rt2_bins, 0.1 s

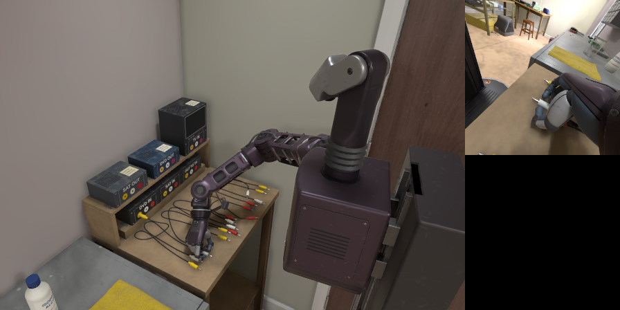R 383 -135 802, -34 3 -94, 8 100 0, 10, tips 15 23 90, 14 56 92, 5 37 62, -8 34 55, -18 33 49. Base. Camera 56 538 1619, 30 -80 -51, -93 -37 3

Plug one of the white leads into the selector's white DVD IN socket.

0 134 127 128 128 128 128 223 128 128 128 128 128 128 128 128 128 128 128 128 128 128 128 128 128 128
